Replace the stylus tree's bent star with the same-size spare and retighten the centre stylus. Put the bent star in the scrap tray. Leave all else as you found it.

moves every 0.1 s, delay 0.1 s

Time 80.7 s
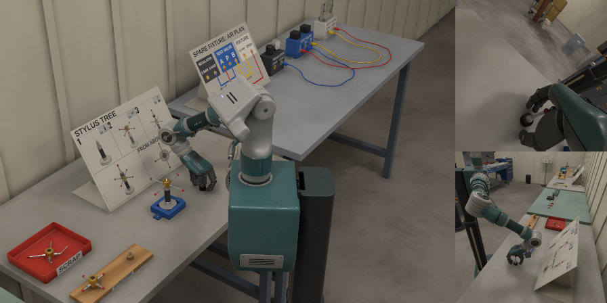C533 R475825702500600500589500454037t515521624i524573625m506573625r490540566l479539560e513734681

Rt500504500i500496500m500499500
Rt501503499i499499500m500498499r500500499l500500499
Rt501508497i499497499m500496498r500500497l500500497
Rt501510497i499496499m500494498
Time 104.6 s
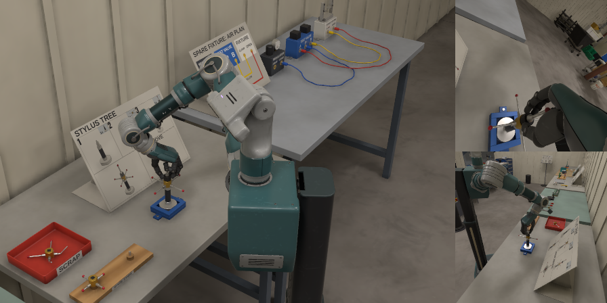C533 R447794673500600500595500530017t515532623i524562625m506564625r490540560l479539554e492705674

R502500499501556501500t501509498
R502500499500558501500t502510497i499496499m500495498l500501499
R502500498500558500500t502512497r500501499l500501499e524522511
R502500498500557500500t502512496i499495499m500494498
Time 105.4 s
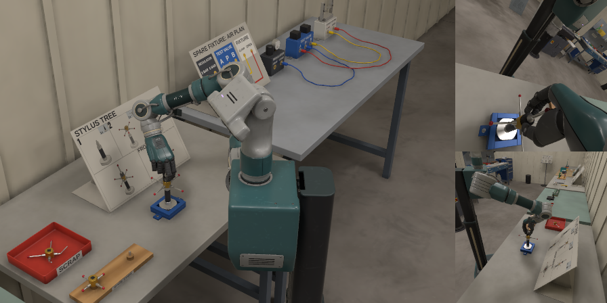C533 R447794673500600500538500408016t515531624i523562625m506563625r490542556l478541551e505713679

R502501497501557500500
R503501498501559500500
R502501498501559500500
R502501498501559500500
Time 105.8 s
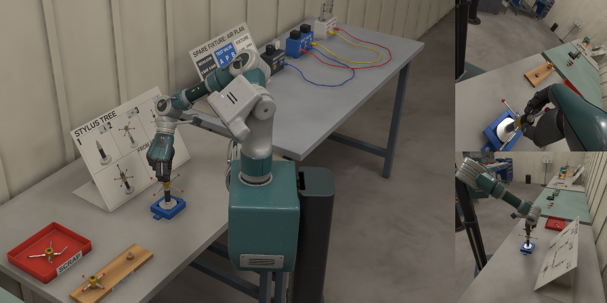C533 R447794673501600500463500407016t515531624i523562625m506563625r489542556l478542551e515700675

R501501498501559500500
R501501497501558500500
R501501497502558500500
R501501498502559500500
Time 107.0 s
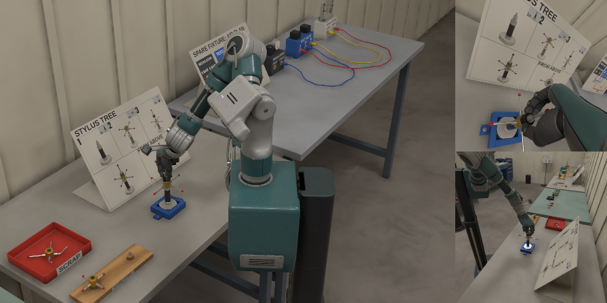C533 R447794673499600500464500593017t515531624i524562625m506563625r489542556l478542551e509684666

R501500497500481499500t501498500i500502500m500501500
R501499498500459500500t501498500i500502500m500502500e522488493
R501499498500447501500t500493500i500506500m500506500r500499502l500499501
R502499497500441501500i500506500m500507500r500500504l500499504
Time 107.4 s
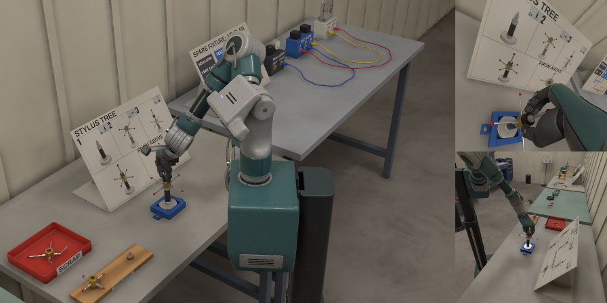C533 R447795673500600500450500587021t515529624i524565625m506566625r489542556l478542551e511682665

R502500497500440501500t500495500i500505500m500505500r500499503l500499503
R502500498500440500500r500499506l501499505
R502500499499441500500i500502500
R501499499499441500500t500499500r500499505l500500503
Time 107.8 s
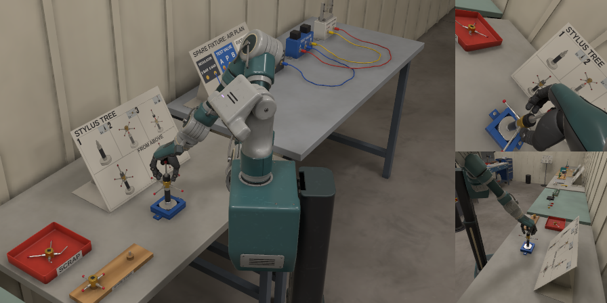C533 R447795673500600500403500523034t515523624i524571625m506572625r490541561l478540555e521682664

R501499500499440501500r500500502l500500502e500526516
R501500500500440501500r500500502
R501500500500441500500
R501499500499441500500l501500501
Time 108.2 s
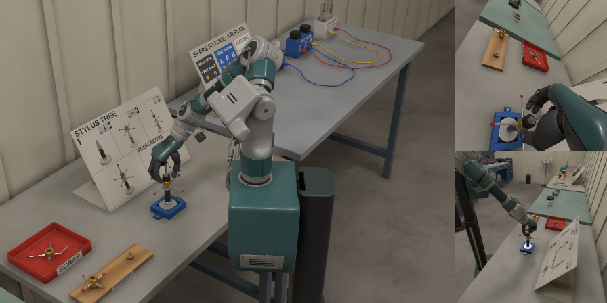C533 R447794673500600500417500444035t515522624i524572625m506572625r490540565l478540558e521690670

R500499500499441500500
R500500500499441500500l501499501
R500499500500442500500
R500499500500446500500
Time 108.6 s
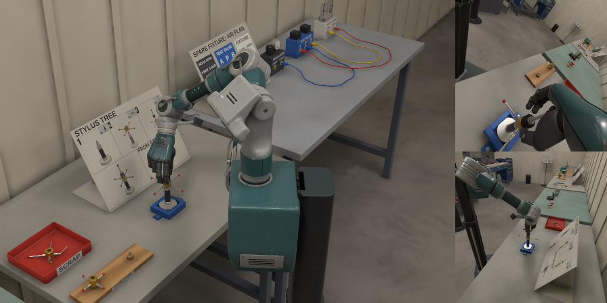C533 R447794673500600500484500401036t515522624i524572625m506572625r490540566l479539559e513704676

R500499500500450500500e476528506
R501499500500450500500
R501498499499446500500
R501498499499443500500
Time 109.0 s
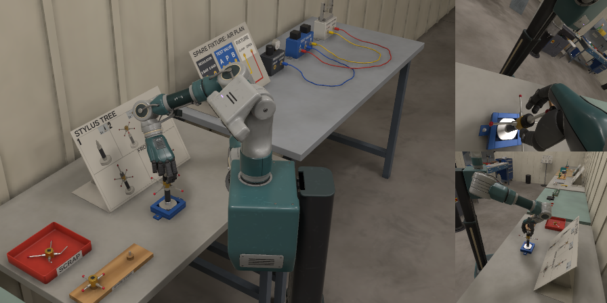C533 R447795673500600500554500416036t515522624i524572625m506572625r490540566l479539560e503714679

R501499499499442499500
R501499499500441500500
R501499498500441500500i500501500
R501499498499448500500t500505500i500495500m500494500
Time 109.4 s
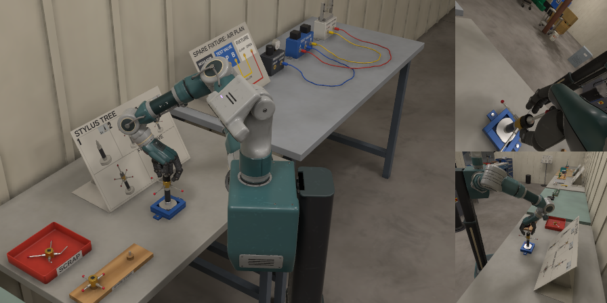C533 R447795673500600500598500480036t515522624i524572625m506572625r490540566l479539560e492707675

R501499499499460500500t500511500i500490500m500489500
R500499499500475500500t500511500i500489500m500489500
Rt500500501i500496500m500495500
R501499499500497500500t500496500i500496500m501500500
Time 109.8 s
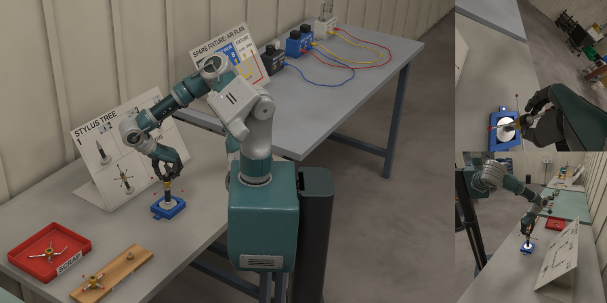C533 R447794673500600500592500538019t515529625i524564625m506563625r490540566l479539560e492704673

R501500499500500500500t500505499i500499500m500498499r500500499
Rt501512497i499497499m500495498r500500497l500500498
Rt501516495i499496498m499493497l501500497
R501499499t501514496i499495498r500500497
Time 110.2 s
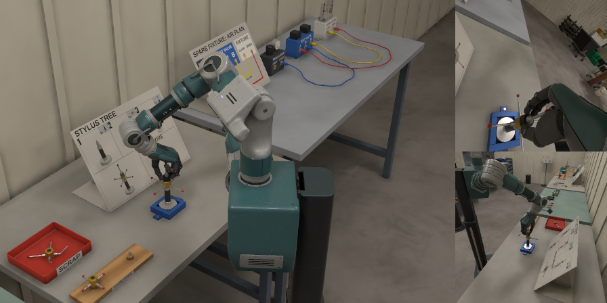C533 R447795673500600500591500541018t515529625i524562625m506562625r490540565l479539559e491703673

R502499499500503500500i499493498m500492497r500500497l501501497
R502499499500513500500r500500497
R502499499501526500500r500500497l500500498
R501499499501541500500t501514496i499494498r500500497l500500498
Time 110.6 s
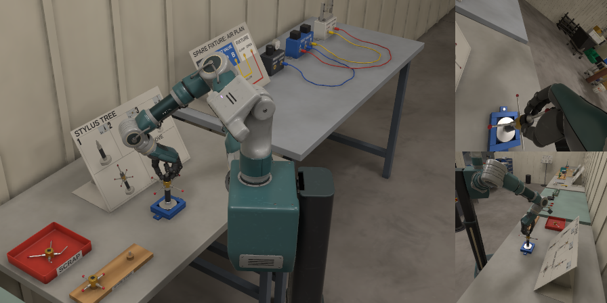C533 R447795673500600500595500530016t515530624i523561625m507561625r490540561l479540555e491704673

R501500499501552500500
R502500499501558501500r500501497l500501498
R502500498501559501500
R502499498500559501500
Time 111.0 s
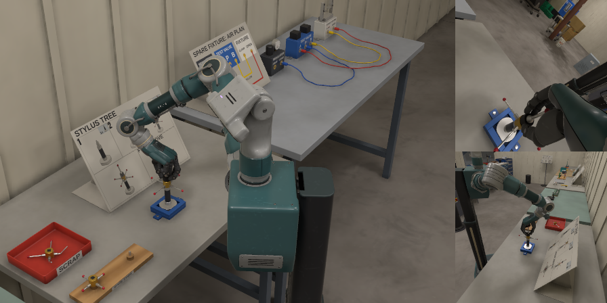C533 R447795673500600500595500469016t515530624i523561625m507562625r490540558l479540553e492707675

R502500498500558500500r500501499l500501499
R501500498500554500500e533510507
R501500497501551500500
R501500497501551500500i499495499r500501499l500501499e525479496
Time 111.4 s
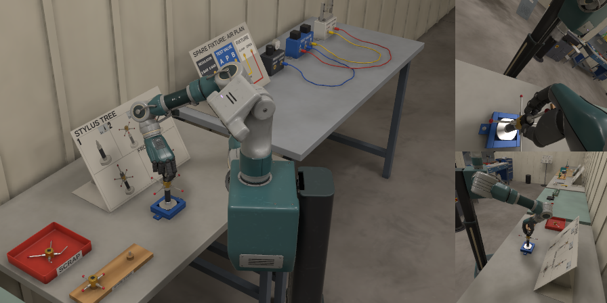C533 R447795673500600499544499410016t514530624i523561625m507561625r490541557l478541552e504714679

R502500496501555500500
R502501497501558500500
R502501497501559500500
R502501498501559500500
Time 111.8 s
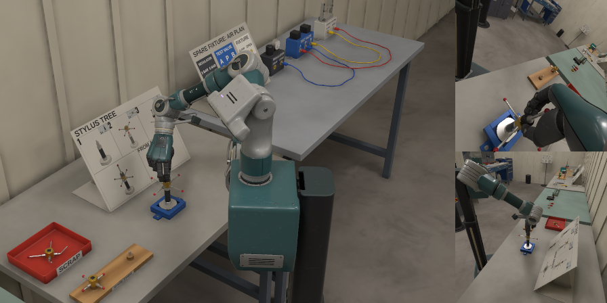C533 R447794673500600500471500404016t515530624i523561625m507561625r490542556l478542551e514702676

R502501498501559500500
R501501497501558500500
R501501497501558500500
R501501497501558500500
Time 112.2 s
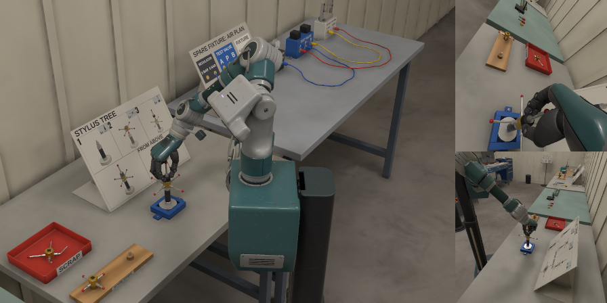C533 R447794673500600499410500456016t514530624i523561625m507561625r490542556l478542551e522689669

R501501497501559500500
R500501497501559499500
R500501498501558499500e473492497
R499501498501558499500
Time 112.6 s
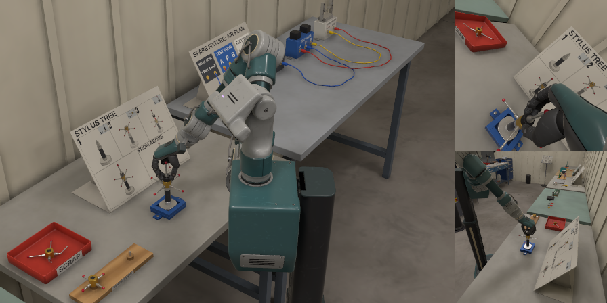C533 R447794673499600499407500536016t514530624i523561625m507561625r490542556l478542551e521682664

R500501498501558499500t503512497r499501500
R501501497501550498500t501506499i500498499m500497499r500501500e470513509
R501500496501539498500t499500500i500501500m500501500r500499500
R501500496500515499500t499499500r500499500
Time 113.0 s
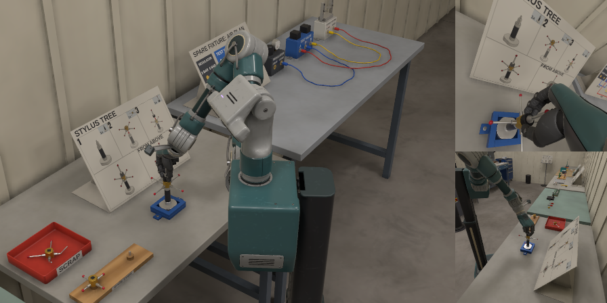C533 R447795674499600500459500591017t515530624i523561625m507561625r490543556l478542551e510683666

R500500496500490500500t500498500i500502500m500501500
R501500497500466500500t501498500i500502500m500502500e516489493
R500500497500451500500t500496500i500504500m500504500
R500499497499443500500t500494500i500508500m500509500r500500503l501498503
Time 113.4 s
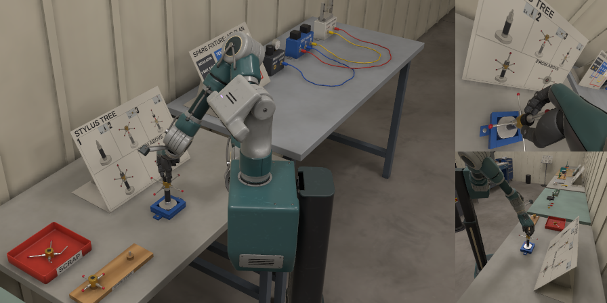C533 R447795673500600500456500590021t514527624i524564625m507564625r490542556l478542551e510683666

R500499497499440501500t501495500i500508500r500499503l500499503
R502500498499440501500i500505500r500499507l501498506
R502500498500440501500m500501500l500499503
R501500499500440501500l501498503
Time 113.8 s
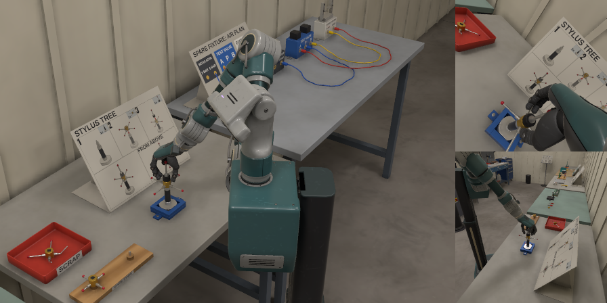C533 R447795673500600500405500531035t515522624i523572625m507573625r490541560l478540554e521682664

R501500499500440500500r500500502l501499503e502524516
R501500500499441500500r500500502
R500499500499441500500r500500502
R500499500499441500500
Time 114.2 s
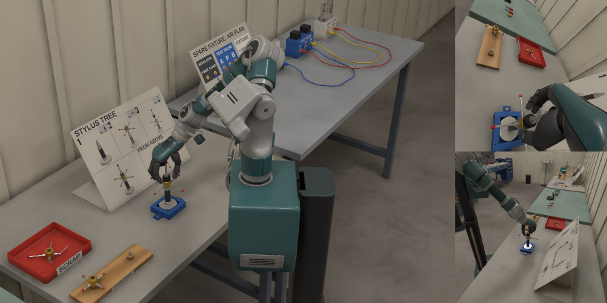C533 R447795673500600500412500452036t515522624i523572625m507573625r490541565l479539558e522690669

R500499500499441500500
R500500500499441500500l500500501
R500500500499441500500
R499499499500448500500
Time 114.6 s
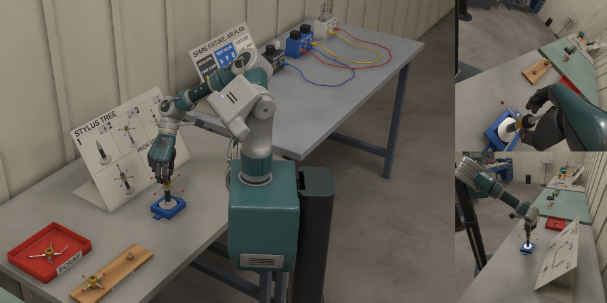C533 R447795673500600500476500403036t515522624i523572625m507573625r490541566l479539559e515703676

R500499499500458500500
R501498499500465500500
R502499500500466500500e479508500
R501499500500458500500
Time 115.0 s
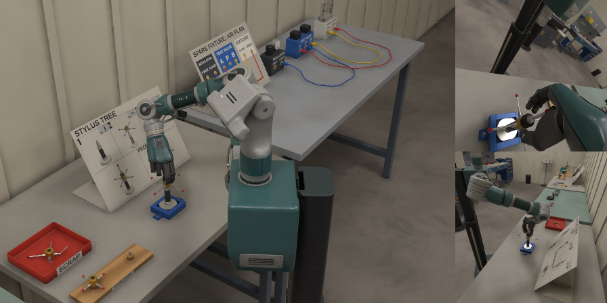C533 R447795673500600500538500407036t515522624i523572625m507573625r490541566l479539560e508719680

R500499499499450500500
R500498498499444500500
R501498498499442500500
R502498499499441500500
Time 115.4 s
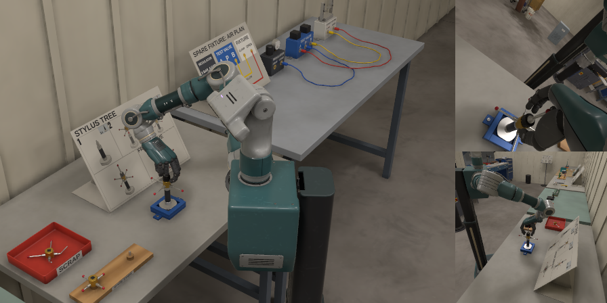C533 R447795673500600500586500450036t515522624i523572625m507573625r490541566l479539560e496712677

R502499499499443500500t500503500i500498500m499497500
R501499499500453500500t500509500i500493500m499492500
R501499498500465500500t500512500i500489500m500488500
R500499499500481500500t500501500i500499500m500499500
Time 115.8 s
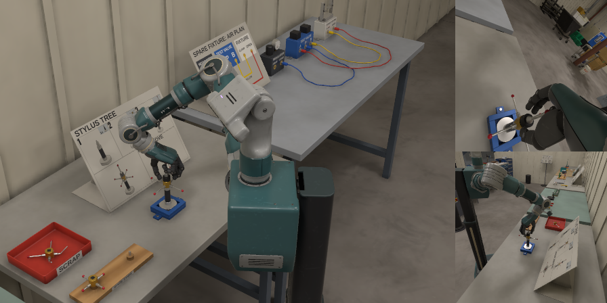C533 R447795673500600500597500524030t515525624i523570625m506569625r490541566l479539560e492706674

R500499499500493500500t500503499i500501500m500500499r500500499l500501499
R501500499t500508497i500500499m500499498r500500497l500500497
Rt501513496i499496499m500496498l501500497
Rt501508498i499497499m500497499r500500497l501501497
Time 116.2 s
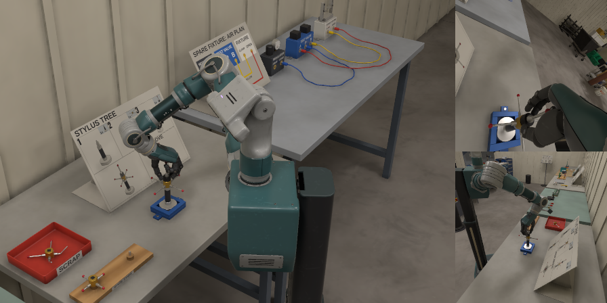C533 R447795673500600500591500541021t515530624i524566625m506565625r490541565l479539559e492705674

Rt500508498i500496499m500494498r500500497l501501497
R501499499500502500500i500496499
R501499499500512500500r500500497l500500498e499506502
R501499499501524500500l500500498
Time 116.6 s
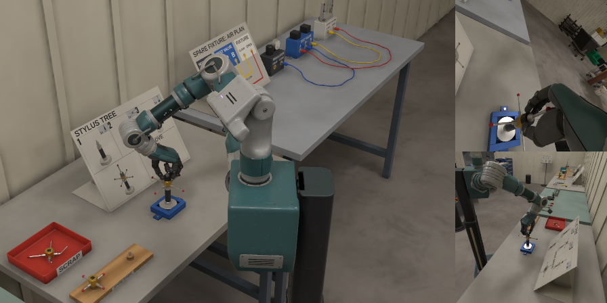C533 R447795673500600500592500540017t516532623i524564624m506564624r490541561l479540555e492705674

R502500499501540500500t501509498r500501497l500500498
R502499499501551500500l500501498
R502499499501557500500
R502500499501558501500t501511496i499496499m499493498r499501498
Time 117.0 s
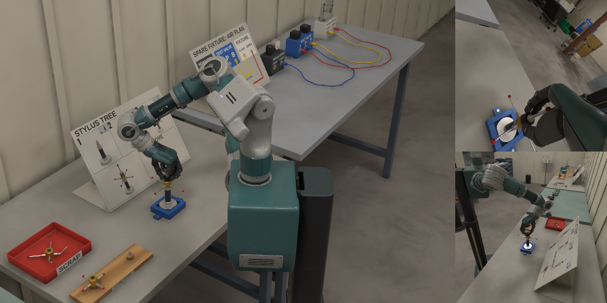C533 R447795673500600500600500491017t515532624i524563624m507564624r490541558l479540552e492708675

R502499498501556501500l500501499
R502499498500553501500r500501499e534526511
R501499498500547500500t502511497r500501499
R500500497500540500500e528514505
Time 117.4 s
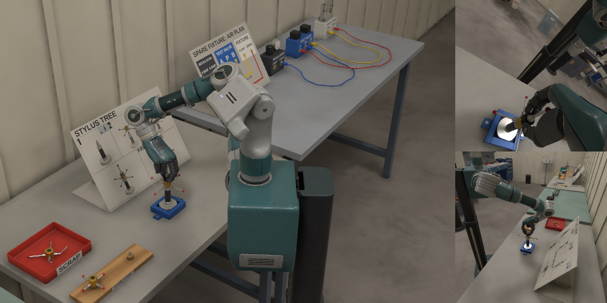C533 R447795673500600500565500424017t515532623i523563624m506564624r490542556l478542551e502715679

R501500496501535500500e518492500
R501500496501537500500e514469494
R502500497501546500500
R502500498501555500500
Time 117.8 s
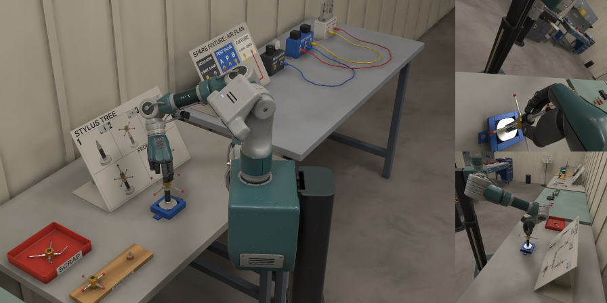C533 R447795673500600500516500401017t516532623i523563624m506563624r490543556l478542551e511713679

R503500499500558500500
R502500499500559500500
R501500498501559500500
R501500497501559500500
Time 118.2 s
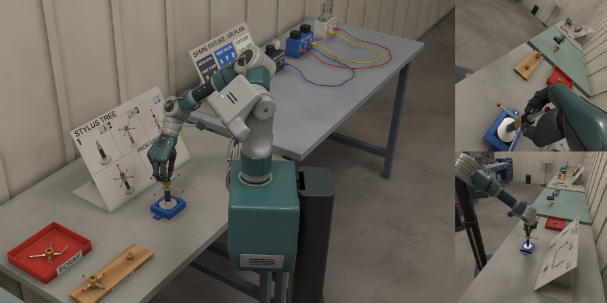C533 R447794673501600500442500419017t516532623i523563624m506563624r490543556l478542551e519697673

R501500497501558500500
R500500497501558500500
R500500497501558500500
R499499497501559500500
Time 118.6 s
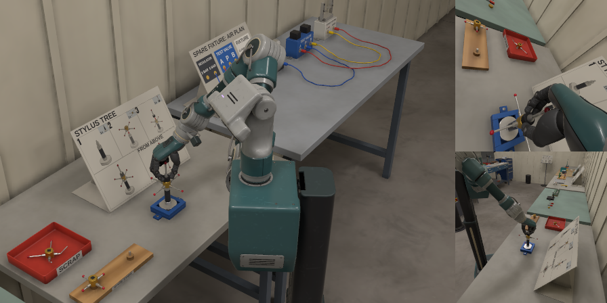C533 R447795673500600499401500488017t516532624i523563624m506563624r490543556l478542551e523685666

R499499498501559499500t500512497
R499499498501558499500
R499499498502558499500
R500499498501554499500t501507498i500497500m500496499e468511508
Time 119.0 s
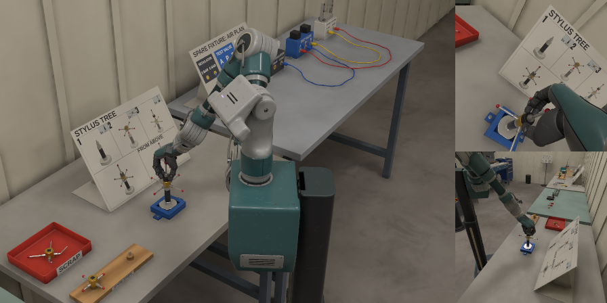C533 R447794674500600499424500564017t515532624i523563624m506563625r490543556l478542551e516680663

R500499497501544499500t501501500i500499500m500499500
R500499497501525499500t501500500i500501500m500500499
R500500497500500500500t500499500m500501500
R500499498500476500500t500499500i500502500m500502500e512492494
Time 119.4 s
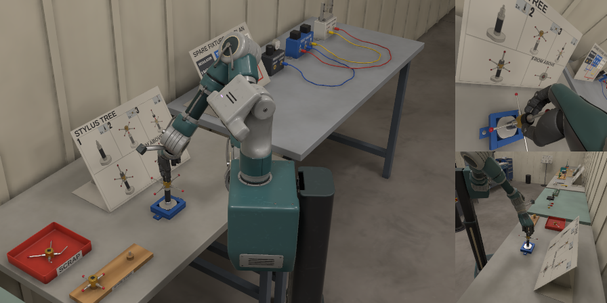C533 R447795673500600500474500597019t515531624i523564625m506565625r490543556l478542551e506684666

R500499498499456501500t500498500i500502500m500502500
R500499497499445501500t500492500i500507500m500506500r500499502l500499501
R501499497499441501500r500497503l501497503
R502500498500440500500i500504500r500498506l501498505
